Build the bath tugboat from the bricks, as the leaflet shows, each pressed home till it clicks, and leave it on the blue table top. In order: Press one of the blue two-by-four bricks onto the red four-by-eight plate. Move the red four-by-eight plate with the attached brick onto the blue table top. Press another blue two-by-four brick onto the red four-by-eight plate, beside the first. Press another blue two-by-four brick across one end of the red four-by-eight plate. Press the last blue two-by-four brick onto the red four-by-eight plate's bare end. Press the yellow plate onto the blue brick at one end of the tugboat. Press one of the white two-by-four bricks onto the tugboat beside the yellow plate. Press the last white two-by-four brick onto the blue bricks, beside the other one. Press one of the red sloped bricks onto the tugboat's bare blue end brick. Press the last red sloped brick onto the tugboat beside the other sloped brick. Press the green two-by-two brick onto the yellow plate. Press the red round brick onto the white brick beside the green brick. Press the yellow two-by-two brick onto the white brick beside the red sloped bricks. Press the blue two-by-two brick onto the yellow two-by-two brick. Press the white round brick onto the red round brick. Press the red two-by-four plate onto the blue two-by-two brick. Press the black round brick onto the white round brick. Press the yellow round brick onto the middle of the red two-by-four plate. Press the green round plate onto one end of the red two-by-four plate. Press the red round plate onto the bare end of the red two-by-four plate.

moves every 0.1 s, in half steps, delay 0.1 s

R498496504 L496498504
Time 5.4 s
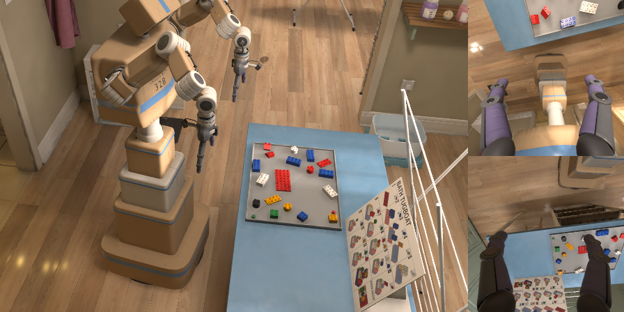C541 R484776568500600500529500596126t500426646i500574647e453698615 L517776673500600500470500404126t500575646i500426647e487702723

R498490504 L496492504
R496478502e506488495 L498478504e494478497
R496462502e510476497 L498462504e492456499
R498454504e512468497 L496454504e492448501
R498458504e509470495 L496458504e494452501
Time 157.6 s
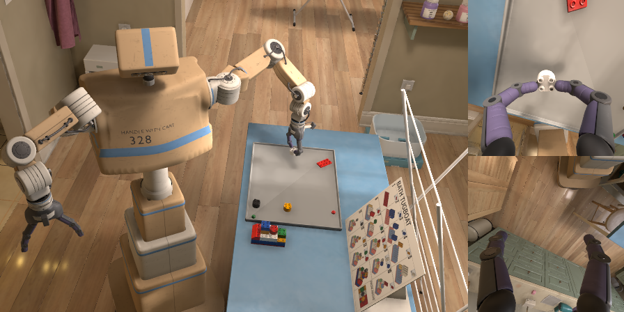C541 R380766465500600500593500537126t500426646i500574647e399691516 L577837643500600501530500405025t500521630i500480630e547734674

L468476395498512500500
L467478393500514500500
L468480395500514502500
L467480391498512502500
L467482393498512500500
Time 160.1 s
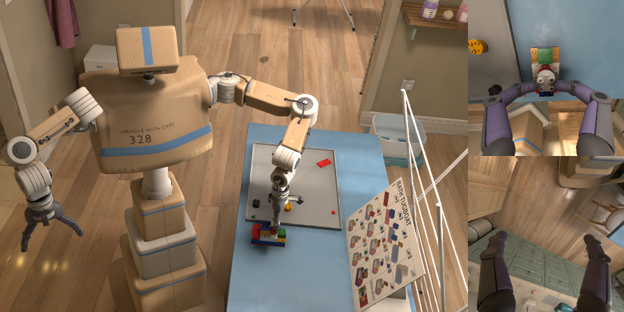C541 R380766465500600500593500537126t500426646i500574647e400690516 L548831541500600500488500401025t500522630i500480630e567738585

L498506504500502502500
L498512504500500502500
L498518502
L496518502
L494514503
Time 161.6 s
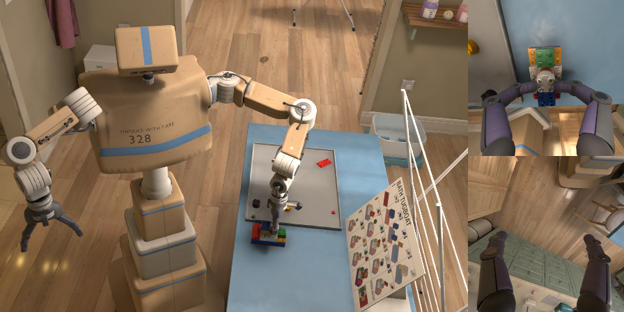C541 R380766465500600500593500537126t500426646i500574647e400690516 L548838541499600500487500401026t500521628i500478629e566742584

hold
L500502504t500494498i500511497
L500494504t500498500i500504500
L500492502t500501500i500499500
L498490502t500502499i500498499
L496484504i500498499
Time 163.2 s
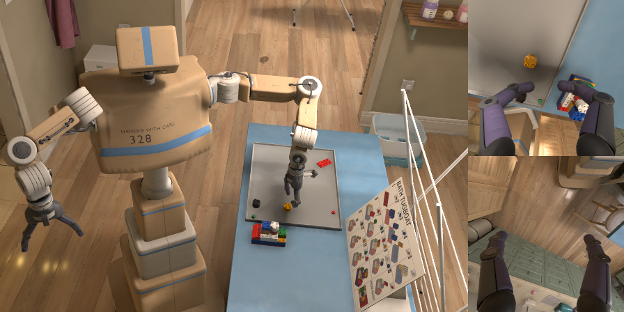C541 R380766465500600500593500537126t500426646i500574647e400690516 L568831573499600499529500404034t500526630i500475630e574738621

L555500592502464500500
L555502592502466498500
L555502594500464498500e478508575
L555504592500464498500e477510565
L555504592500464500500e474510557
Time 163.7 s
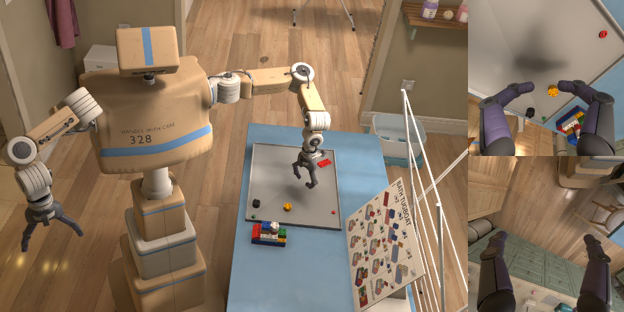C541 R380766465500600500593500537126t500426646i500574647e399691516 L584832597499600499559500419034t500526630i500475630e569740644

L557506592502466500500
L555508592502466498500
L555510592502466498500
L555512592502464498500
L555514590500466498500
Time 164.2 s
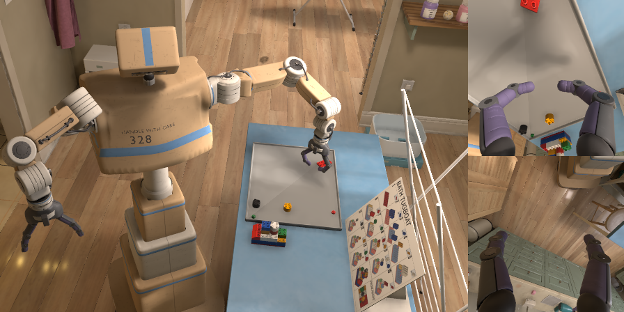C541 R380766465500600500593500537126t500426646i500574647e399691516 L600835622499600500582501442034t500526630i500475630e564740653

L553518591500466498500
L550524587502466498500
L547526579502468498500
L540528566502474498500
L530530549502482496500
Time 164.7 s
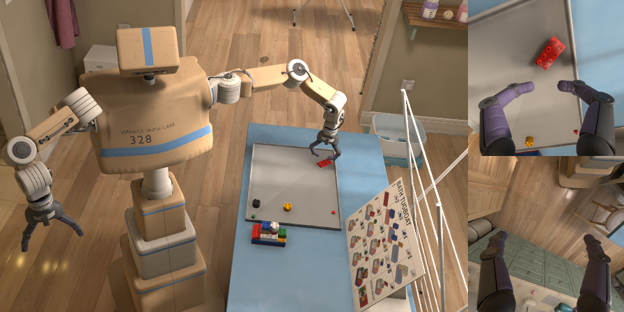C541 R380766465500600500593500537126t500426646i500574647e399691516 L613843644499600500595501469034t500526630i500475630e567741647

L518526530502490496500
L506518513500496498500
L498508504
hold
hold
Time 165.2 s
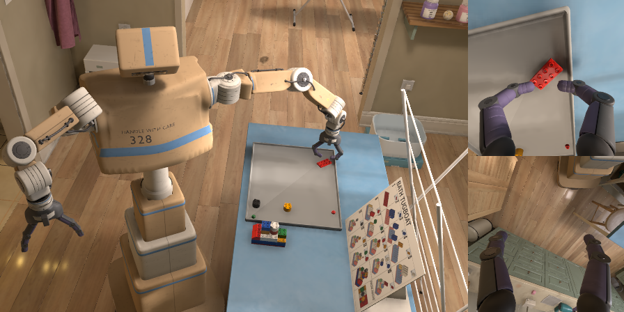C541 R380766465500600500593500537126t500426646i500574647e399691516 L616847648500600500596500473034t500526630i500475630e569743643

hold
hold
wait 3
L494500503
L494508503
L496518500
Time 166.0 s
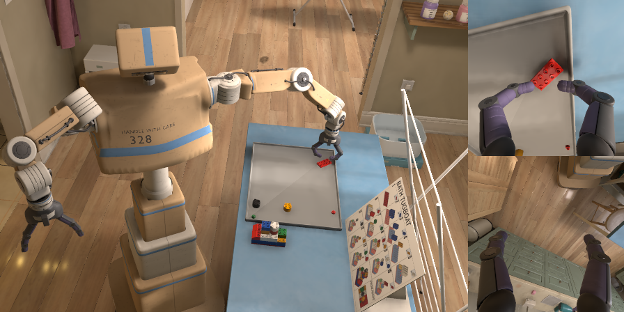C541 R380766465500600500593500537126t500426646i500574647e399691516 L616849648500600500596500473034t500526630i500475630e569743643

L496524498
L496520500
L496512502
L496504502
hold
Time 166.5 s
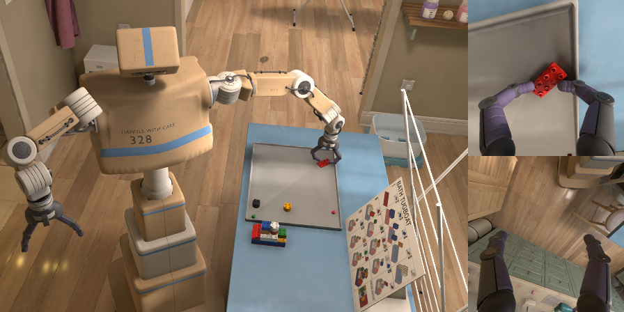C541 R380766465500600500593500537126t500426646i500574647e399691516 L616854648500600500596500473034t500526630i500475630e570745639

L496496500
Lt500495500i500505500
hold
hold
Lt500498500i500505500
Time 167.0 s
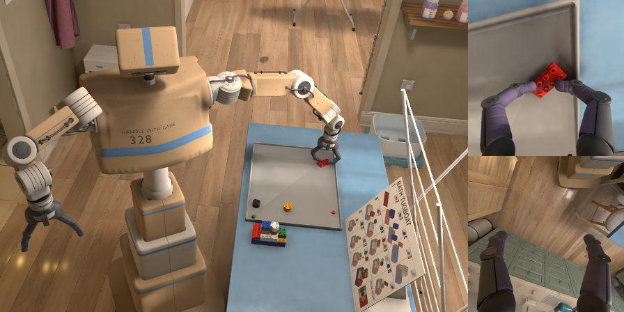C541 R380766465500600500593500537126t500426646i500574647e399691516 L616854648500600500596500473026t500521630i500478631e570745639

Lt500502500i500502500
Lt500499499i500506498
Lt500496497i500509495
Li500509495
L498494500t500493497i500511495
L498486500
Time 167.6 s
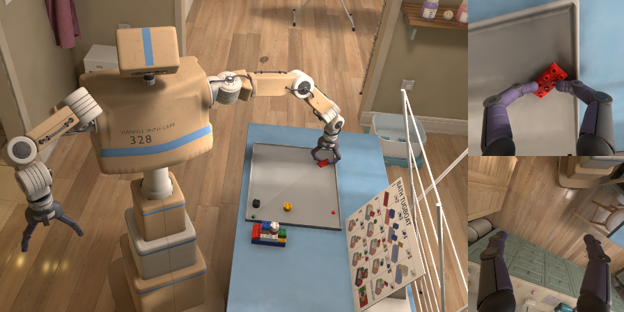C541 R380766465500600500593500537126t500426646i500574647e399691516 L616854648500600500596500473026t500523630i500480630e570745639

L496476498500498500500i500510496
L484462486500494500500
Re500500500 L472450469500492500500e486470540
L456448447500488502500
L446448430502482502500
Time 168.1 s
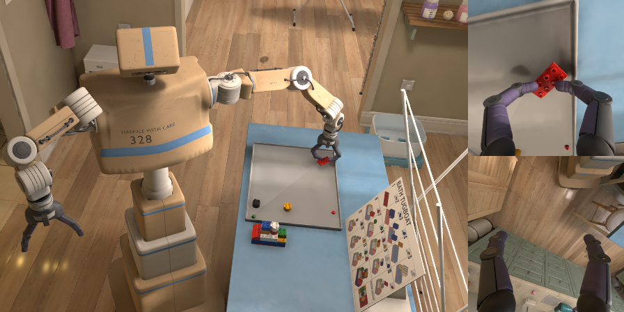C541 R380766465500600500593500537126t500426646i500574647e399690516 L612846644501600500597499478025t500522630i500480631e567739648

L440456414500480502500
L436464413500478502500
L433470409500478500500
L433476411500478500500
L433480411498476502500
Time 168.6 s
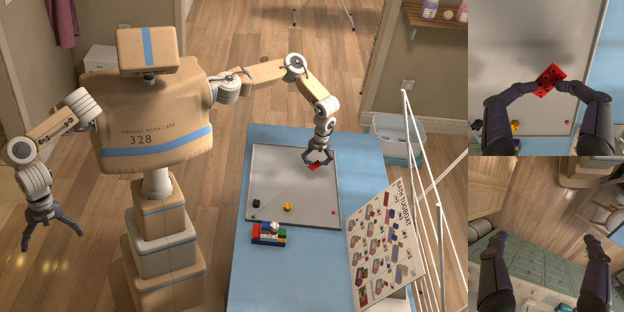C541 R380766465500600500593500537126t500426646i500574647e399691516 L596837621501600501600499496025t500522630i500480631e565736653

L433480409498476502500
L433482409498478502500
L433484409500478502500
L431484409500476502500
L431486409500476502500
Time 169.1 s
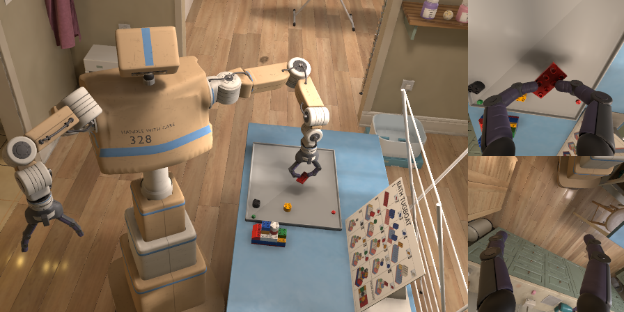C541 R380766465500600500593500537126t500426646i500574647e399690516 L579833597501600501598499517025t500522630i500480631e570739641

L431488409498476502500
L433488411498478500500e521508407
L433490411500478500500e514506398
L433490409500476500500e508504392
L431494411500476502500e499496383
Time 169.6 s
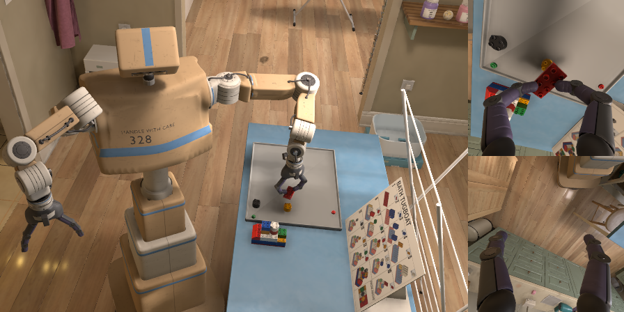C541 R380766465500600500593500537126t500426646i500574647e399690516 L562830573501600500593499538025t500522630i500480631e574741616

L433494411498476502500e490478382
L435496411498476500500e480480381
L436498415500478500500e471494389
L443504426500482500500e467502409
L455506443498484500500
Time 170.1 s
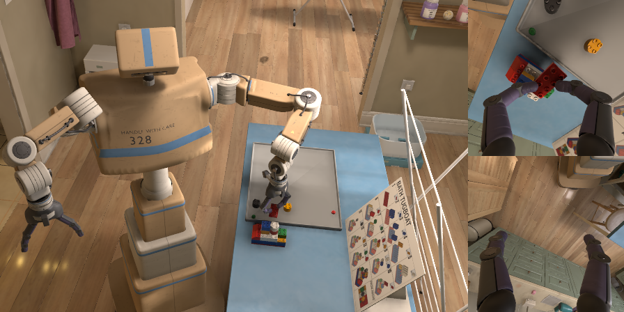C541 R380766465500600500593500537126t500426646i500574647e399691517 L545830549500600501583499556025t500522630i500480631e568738588

L470508463498490500500
L484510482498494500500
hold
L496500500
hold
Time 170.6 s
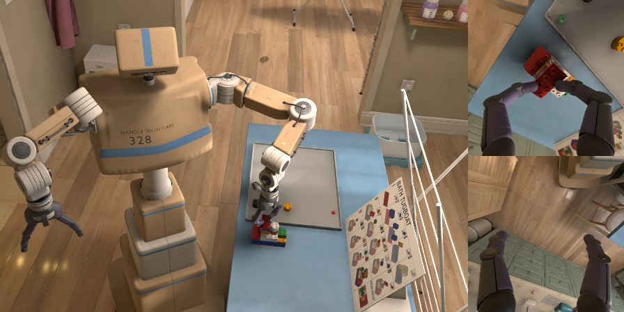C541 R380766465500600500593500537126t500426646i500574647e399690516 L540833542500600500579500562025t500522630i500480631e565740582

hold
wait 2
L500496502
L500498504
L500498504
hold
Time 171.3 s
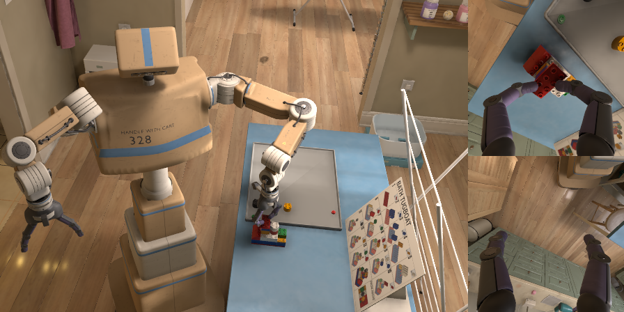C541 R380766465500600500593500537126t500426646i500574647e399690516 L540833542500600500579500562025t500522630i500480631e566740582

hold
L500498498500502500500
L502500498
L500500500
L498500502
L498502502
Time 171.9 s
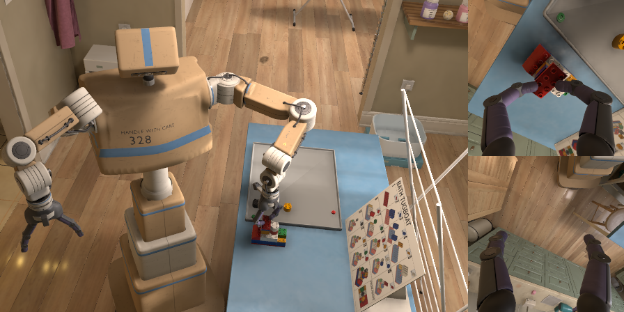C541 R380766465500600500593500537126t500426646i500574647e399690516 L540833542500600500579500561025t500522630i500480631e565740582

L498504502
L498504502
L498506502
L498510502
L498512502
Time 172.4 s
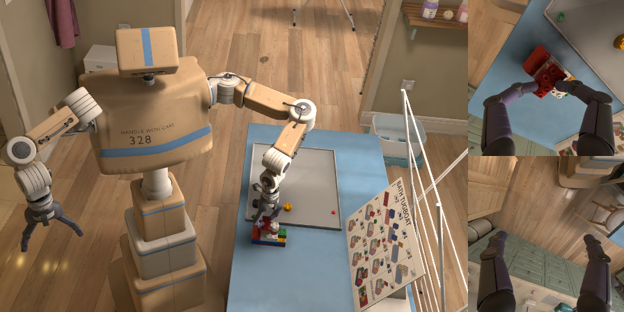C541 R380766465500600500593500537126t500426646i500574647e399690516 L540835542500600500579500561026t500522630i500480630e565741582

L498514502
L498514502
hold
hold
hold
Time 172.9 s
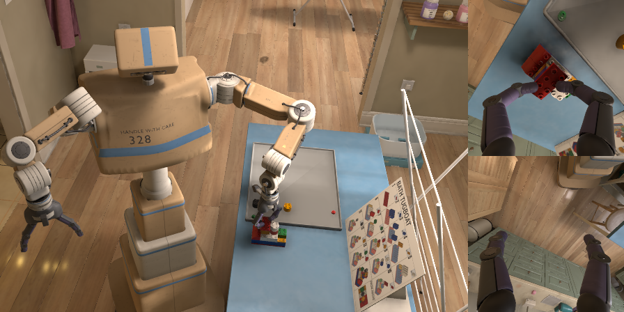C541 R380766465500600500593500537126t500426646i500574647e399690516 L540836542501600500579500561026t500523628i500480629e565742582

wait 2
L500500502t500496500i500506499
L500492502t500499500i500501500
L498490502t500502500i500498500
L498490502t500503499
L498484504
L497480508t500501500i500497500
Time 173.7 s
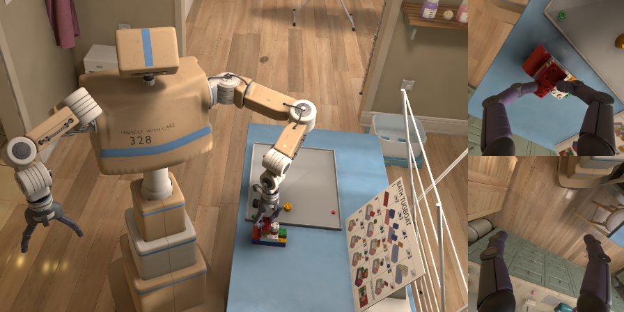C541 R380766465500600500593500537126t500426646i500574647e399690516 L540834541500600500579500561029t500525629i500479629e565741582

L493484527500504500500t500500501i500497501
L491490547500508500500t500500501i500497501
L490498572500510500500
L488506590500512500500
L485516600500512500500i500499500
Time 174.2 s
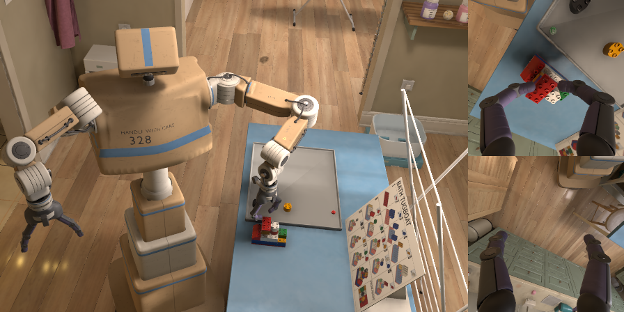C541 R380766465500600500593500537126t500426646i500574647e399690516 L539832553500600499583500556033t500526630i500476630e570741592

L483522601502512502500e514514555
L485530594502512502500e510516551
L484536588502512500500
L488540572500510500500
L492540549500508500500
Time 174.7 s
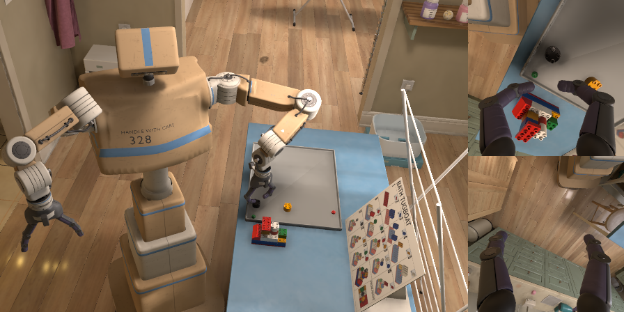C541 R380766465500600500593500537126t500426646i500574647e399690516 L535841577500600500588500547034t500526630i500475630e573746606

L495532529
L497522512
L498508504
hold
hold
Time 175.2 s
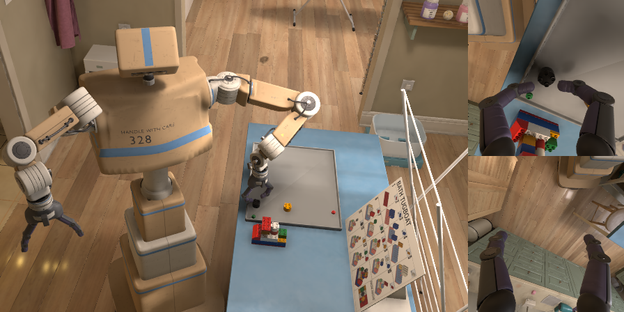C541 R380766465500600500593500537126t500426646i500574647e399690516 L535847582500600500590500545034t500526630i500475630e573749608

hold
hold
L498498500
L496498500
L496498500
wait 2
L498506502
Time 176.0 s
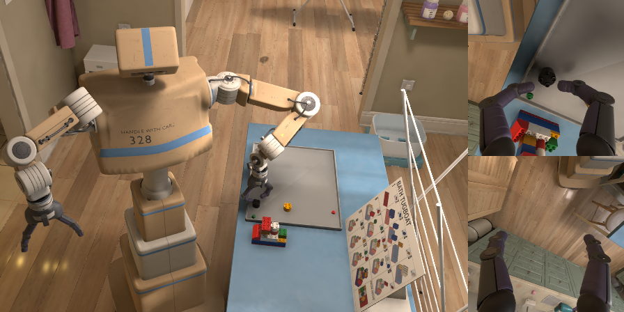C541 R380766465500600500593500537126t500426646i500574647e399690516 L535847582500600500590500545034t500526630i500475630e573749608

L498514502
L498514502
L498510500
L498504502
hold
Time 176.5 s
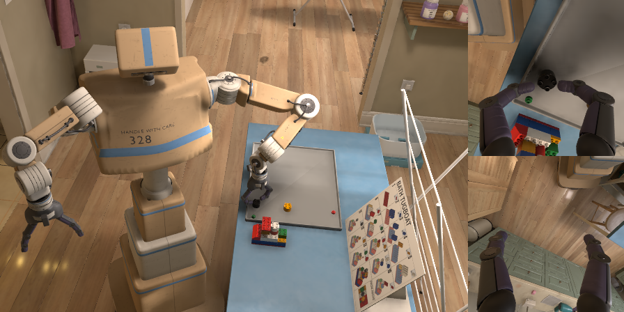C541 R380766465500600500593500537126t500426646i500574647e399690516 L535851582500600500590500544034t500526630i500475630e572751608

hold
Lt500495500i500505500
L498498500
hold
Lt500498500i500505500
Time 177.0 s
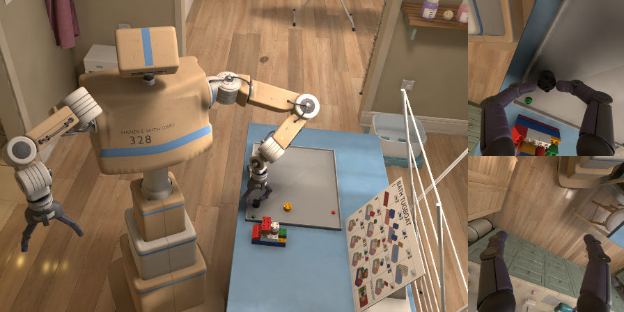C541 R380766465500600500593500537126t500426646i500574647e399690516 L535851583500600500590500545026t500522630i500478630e572751608

Lt500501500i500502499
Lt500499498i500506497
Lt500496497i500509495
Lt500495497
L498496502t500493498i500510497
L498488502
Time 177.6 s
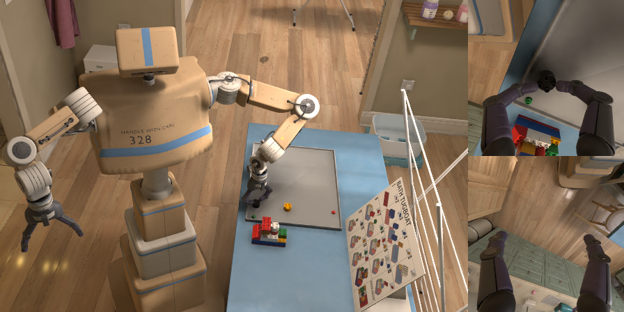C541 R380766465500600500593500537126t500426646i500574647e399690516 L535851583500600500590500545026t500523630i500480630e572751608

L500478500t500493497
L505464493
L514452484500498500500i500510495
L530444466500494500500
L542442449502492500500
